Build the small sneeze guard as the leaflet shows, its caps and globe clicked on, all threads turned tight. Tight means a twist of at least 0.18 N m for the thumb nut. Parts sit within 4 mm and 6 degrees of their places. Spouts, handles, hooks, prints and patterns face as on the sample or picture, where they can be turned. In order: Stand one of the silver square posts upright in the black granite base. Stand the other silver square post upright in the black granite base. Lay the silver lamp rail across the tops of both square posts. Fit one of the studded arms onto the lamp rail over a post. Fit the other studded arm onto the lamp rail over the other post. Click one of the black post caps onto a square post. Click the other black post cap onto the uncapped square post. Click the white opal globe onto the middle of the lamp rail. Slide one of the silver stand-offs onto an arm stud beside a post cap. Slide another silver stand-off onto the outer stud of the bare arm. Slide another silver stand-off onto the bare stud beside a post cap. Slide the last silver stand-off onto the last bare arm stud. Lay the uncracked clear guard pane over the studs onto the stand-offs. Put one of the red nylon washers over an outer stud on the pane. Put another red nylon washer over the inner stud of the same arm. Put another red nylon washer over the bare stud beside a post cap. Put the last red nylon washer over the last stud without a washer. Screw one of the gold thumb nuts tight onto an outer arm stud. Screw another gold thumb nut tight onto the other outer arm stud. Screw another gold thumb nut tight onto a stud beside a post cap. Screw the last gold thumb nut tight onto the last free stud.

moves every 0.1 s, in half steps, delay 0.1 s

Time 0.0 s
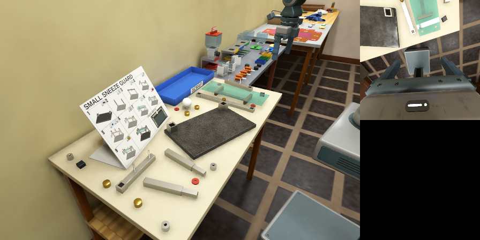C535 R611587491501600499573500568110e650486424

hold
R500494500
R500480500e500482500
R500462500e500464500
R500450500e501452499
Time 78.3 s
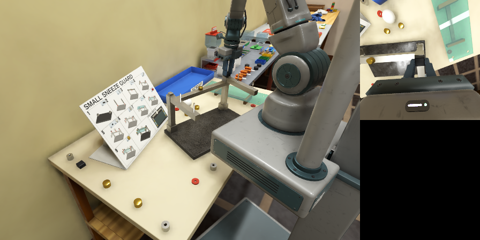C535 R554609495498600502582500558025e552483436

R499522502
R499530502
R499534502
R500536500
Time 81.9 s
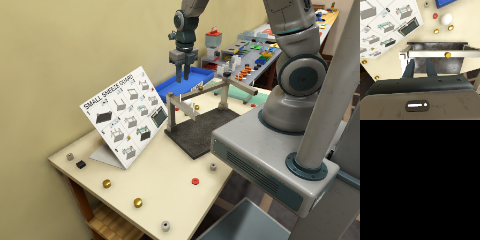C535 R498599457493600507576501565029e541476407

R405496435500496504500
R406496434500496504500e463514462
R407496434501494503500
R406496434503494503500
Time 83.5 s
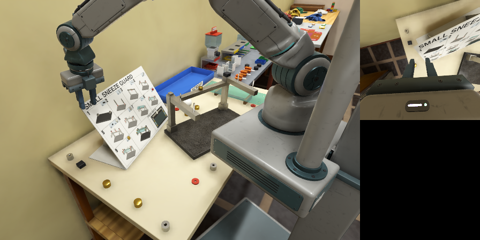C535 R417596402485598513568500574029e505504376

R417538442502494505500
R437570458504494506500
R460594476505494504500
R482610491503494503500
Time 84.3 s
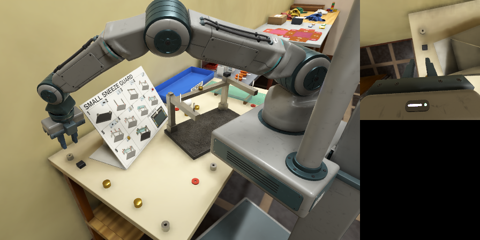C535 R403633393481597516562499579029e491533372

R487580510501498503500
R484562513
R484546513
R487528510
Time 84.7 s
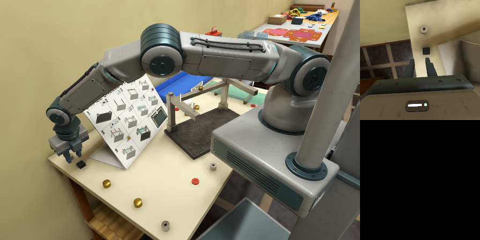C535 R400647395480597516561499579029e487545375

R494514504500500500515
hold
hold
R499498502
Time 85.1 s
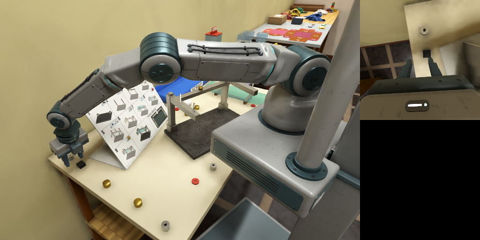C535 R399649396480597516561499579044e487547376

hold
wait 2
R501504503500508500500
R502512505500516500500
R503520510500522500500
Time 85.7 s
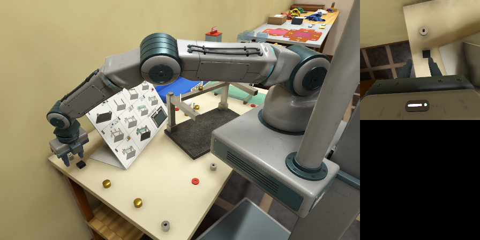C535 R399650396481597517565499576044e487549375

R503526514498526499500
R504532519499522502500
R504538523500514500500
R503536520500506500500
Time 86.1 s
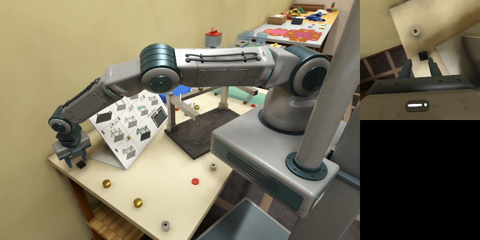C535 R400655399483597520575500566044e486554376

R503532520
R502520511
R500508504
hold
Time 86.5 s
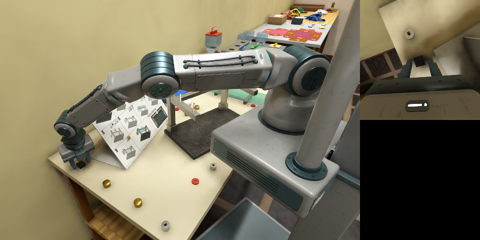C535 R400661402483597520576500565044e485559378

R500500500500500500460
R500498500500500500460
R500498500500500500473
hold
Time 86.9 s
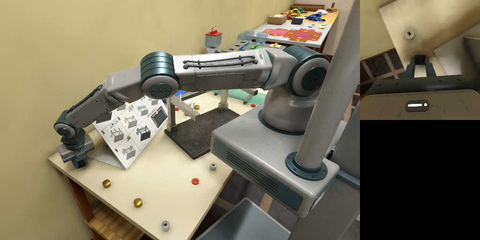C535 R400661402483597520576500565026e485559378

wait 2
R500480489500490500500
R499456476500478500500
R498434465500472500500
R501428464500472500500
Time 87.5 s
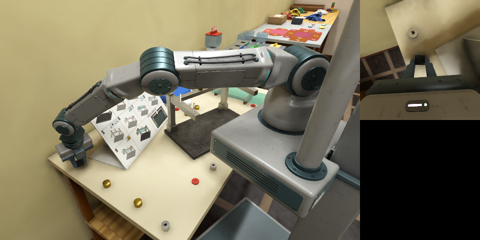C535 R400655399481597518569500572026e486551377

R512426468500482500500e518424475
R523422474
R519410484
R508396495500504500500
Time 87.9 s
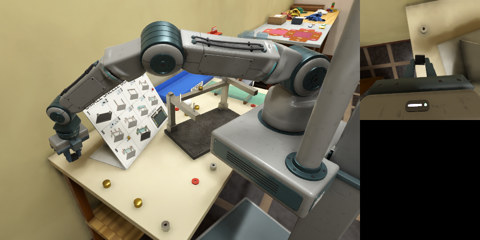C535 R402642394479597516561500579026e489539373

R504388501500508500500
R503384503500508500500
R512386509501508498500
R524392516501508498500
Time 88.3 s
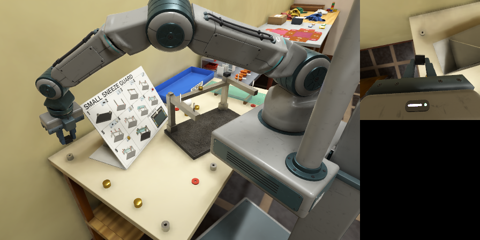C535 R403616393480596517565500576026e496521372

R546406531500508500500
R566424545502508501500
R583450558502508501500e556418505
R591468563500508500500e555428508
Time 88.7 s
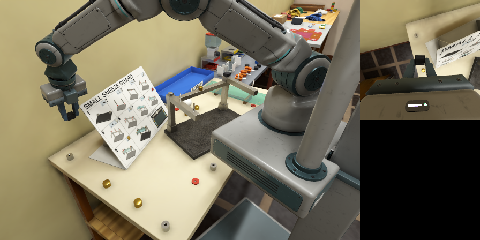C535 R411600399480596518569500573026e503509372

R594480566500508500500e554434515
R594484566501508498500
R594488566501508498500
R594492566500508500500
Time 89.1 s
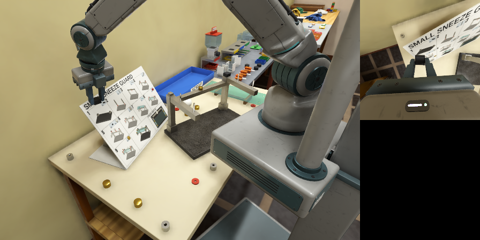C535 R433594413481596520573500569026e517492376

R596498567502508501500
R597504565502508501500
R597510565501506498500
R594514566500506500500
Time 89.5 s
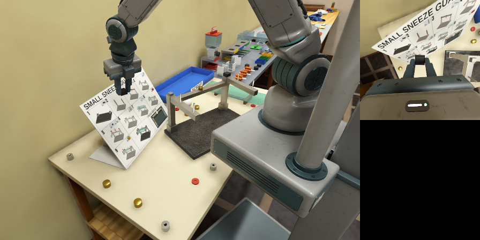C535 R450594425481596521576500565026e525485381

R594516566500508500500
R594516566502508501500
R594514566503508499500
R593514564500506500500
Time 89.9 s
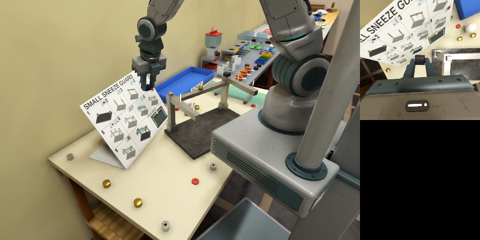C535 R472597440482596523579500561026e535478390

R578512554500506500500
R558510539
R532506523
R515502510500502500500
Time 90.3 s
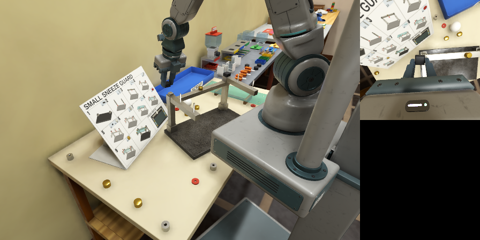C535 R487599450483596523581500558026e539476396

R505500504
hold
hold
R503516497502492501500
